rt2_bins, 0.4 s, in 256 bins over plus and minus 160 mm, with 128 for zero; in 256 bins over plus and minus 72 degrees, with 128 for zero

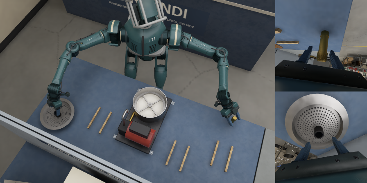R 612 -540 93, 26 -23 -94, 68 73 1, 72. L 548 643 64, 48 53 -70, -72 69 2, 58. Base. Camera 1179 152 1509, -47 -10 -88, -13 99 -4

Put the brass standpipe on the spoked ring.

0 128 128 128 128 128 128 87 128 128 128 128 128 128 211 128 128 128
